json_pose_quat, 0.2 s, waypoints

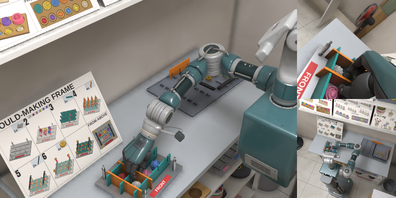R 380 256 60, 5 8 -100, -1 100 8, 6, tips 15 32 125, 15 62 125, 7 45 72, -10 40 63, -22 40 57. Base. Camera -220 868 1034, 53 -59 -61, -75 -66 -1
{"arm": {"position": [0.380, 0.256, 0.060], "rotation": [0.024, -0.006, 0.999, 0.040], "gripper": 0.006, "thumb": [0.015, 0.032, 0.125], "index": [0.015, 0.062, 0.125], "middle": [0.007, 0.045, 0.072], "ring": [-0.010, 0.040, 0.063], "little": [-0.022, 0.040, 0.057]}, "base": [0.000, 0.000, 0.000]}

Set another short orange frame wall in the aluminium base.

{"arm": {"position": [0.380, 0.256, 0.063], "gripper": 0.007, "thumb": [0.015, 0.032, 0.124], "middle": [0.007, 0.045, 0.073], "ring": [-0.010, 0.040, 0.065], "little": [-0.021, 0.040, 0.059]}}
